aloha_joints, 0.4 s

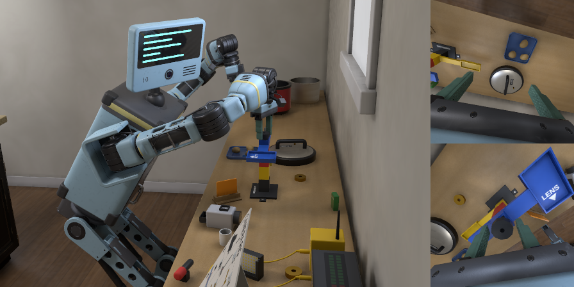R joints 141 6 -83 69 105 -105 -86, 535 -2 234, 0 0 -100, -47 -88 0, 53. L joints 160 63 -84 113 -65 112 -124, 403 318 309, 21 -1 -98, -1 100 -1, 110. Torso joints 346. Base. Camera 650 -1683 792, -16 93 -33, 99 16 -3
[2.797, 1.103, -1.462, 1.980, -1.139, 1.947, -2.159, 1.00, 2.463, 0.111, -1.450, 1.205, 1.841, -1.833, -1.501, 0.48, 0.346, 0.000, 0.000, 0.000]

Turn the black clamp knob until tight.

[2.799, 1.102, -1.461, 1.978, -1.138, 1.949, -2.160, 1.00, 2.480, 0.111, -1.472, 1.205, 1.857, -1.821, -2.142, 0.31, 0.345, 0.000, 0.000, 0.000]
